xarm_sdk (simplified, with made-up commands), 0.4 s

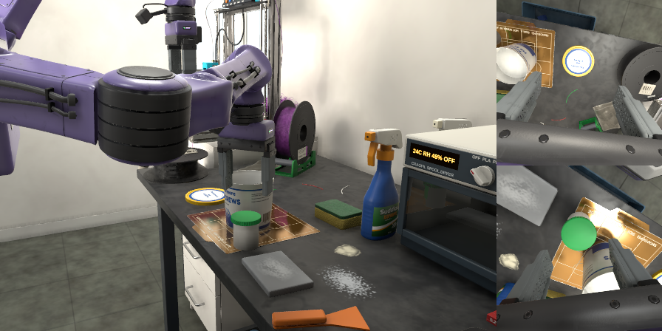R 511 -203 125, 2 1 -100, -63 78 0, 74. L 481 82 310, 0 0 -100, 0 100 0, 94. Camera 179 -894 369, 42 87 -26, 90 -44 0
right.set_servo_cartesian([511.3, -203.1, 124.5, -179.8, 1.6, -141.1])
right.set_gripper_position(671)
left.set_servo_cartesian([481.5, 82.4, 309.6, -180.0, 0.0, 180.0])
left.set_gripper_position(850)

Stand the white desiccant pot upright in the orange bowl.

right.set_servo_cartesian([510.0, -206.0, 100.8, -179.8, -0.1, -139.9])
left.set_servo_cartesian([482.1, 82.8, 309.3, -180.0, 0.0, 180.0])
